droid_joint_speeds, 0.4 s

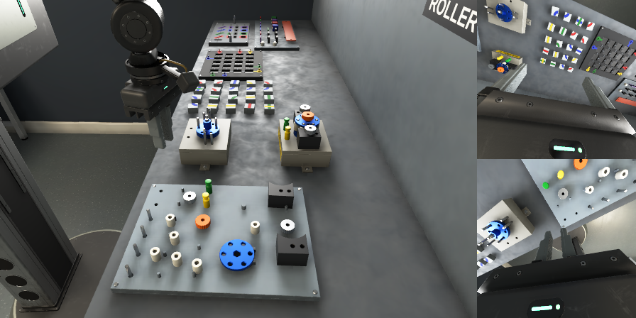R joints 111 22 -115 122 -66 8 29, 442 -158 123, 1 0 -100, -37 -93 0, 17. L joints 132 15 -131 76 -74 46 143, 590 230 332, 0 0 -100, 0 100 0, 110. Torso joints 759. Base. Camera 573 -646 449, 2 79 -62, 100 -3 -2

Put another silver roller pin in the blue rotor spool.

[-0.17, 0.46, -0.23, 0.22, 0.05, -0.37, 0.05, 0.84, 0.00, 0.00, 0.00, 0.00, 0.00, 0.00, 0.00, 0.00, 0.000, 0.000, 0.000, 0.000]
